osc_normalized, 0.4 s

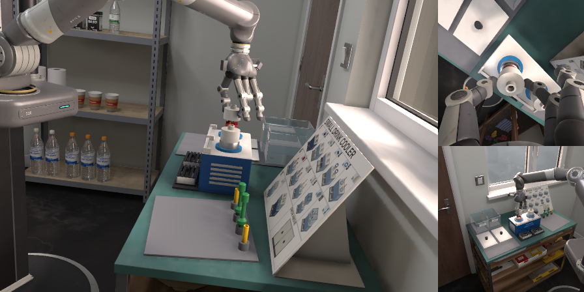R 576 408 221, 2 -1 -100, 90 -43 2, 50, tips 0 -39 176, 30 95 176, 0 35 178, -30 103 173. Base. Camera 1108 -781 507, -41 86 -31, 88 46 11

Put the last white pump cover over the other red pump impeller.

[-0.001, 0.011, -0.006, 0.001, -0.012, 0.000, 0.53, 0.000, 0.000, 0.000, 0.000, 0.000, 0.000, 0.000, 0.000, 0.000, 0.000, 0.000, 0.000, 0.000, 0.000, 0.000]
